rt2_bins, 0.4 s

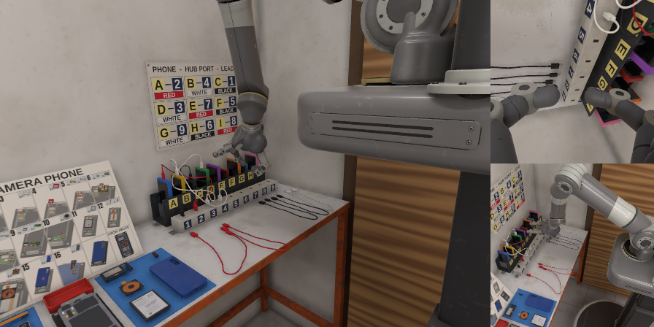R 603 -194 965, 38 -27 -88, 92 17 34, 27, tips 0 -26 158, 30 125 157, 0 24 160, -30 125 157. Base. Camera -108 535 1267, 68 -68 -27, -72 -70 -4

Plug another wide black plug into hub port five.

0 117 100 113 177 110 19 209 128 128 128 128 128 128 128 128 128 128 128 128 128 128 128
